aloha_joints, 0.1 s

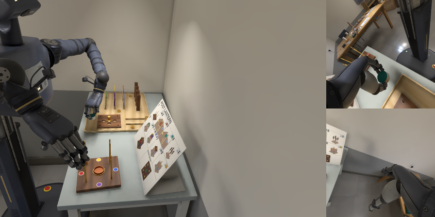R joints 89 95 -58 126 82 -89 45, 400 -420 418, 0 0 -100, 97 -26 0, 96, tips 15 -12 123, 21 106 124, 4 106 125, -13 107 122, -28 104 102. L joints 73 75 -103 134 98 -48 -58, 275 190 134, 0 1 -100, 25 97 0, 32, tips 15 -23 124, 24 -70 126, 6 -70 125, -10 -43 55, -22 -42 51. Torso joints 765. Base. Camera 614 -836 817, 5 87 -50, 99 1 11
[1.266, 1.316, -1.790, 2.342, 1.703, -0.840, -1.009, 0.33, 0.015, -0.023, 0.124, 0.024, -0.070, 0.126, 0.006, -0.070, 0.125, -0.010, -0.043, 0.055, -0.022, -0.042, 0.051, 1.558, 1.663, -1.009, 2.207, 1.436, -1.556, 0.780, 1.00, 0.015, -0.012, 0.123, 0.021, 0.106, 0.124, 0.004, 0.106, 0.125, -0.013, 0.107, 0.122, -0.028, 0.104, 0.102, 0.765, 0.000, 0.000, 0.000]

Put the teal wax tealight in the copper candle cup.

[1.293, 1.115, -1.737, 2.294, 1.724, -0.895, -0.943, 0.18, 0.015, -0.034, 0.122, 0.023, -0.063, 0.124, 0.006, -0.065, 0.124, -0.010, -0.044, 0.055, -0.022, -0.042, 0.051, 1.557, 1.663, -1.010, 2.206, 1.436, -1.555, 0.779, 1.00, 0.015, -0.012, 0.123, 0.021, 0.106, 0.124, 0.004, 0.106, 0.125, -0.013, 0.107, 0.122, -0.028, 0.104, 0.102, 0.765, 0.000, 0.000, 0.000]
